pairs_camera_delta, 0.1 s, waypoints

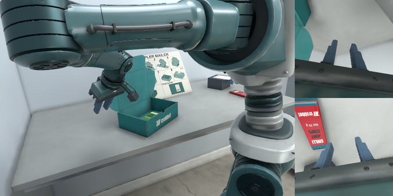R 508 -94 1156, -20 90 39, -78 9 -62, 51. L -159 34 686, -39 67 64, -64 30 -71, 30. Base. Camera 421, -7 -94 -33

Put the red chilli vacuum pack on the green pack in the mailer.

R: position x=+15 y=+2 z=+6 rotation rx=+0.0 ry=+0.3 rz=+0.1 grip=+37 | L: position x=+0 y=+0 z=+0 rotation rx=-0.3 ry=+0.0 rz=-0.3 | base forward=+0 left=+0 turn_left=+0.0
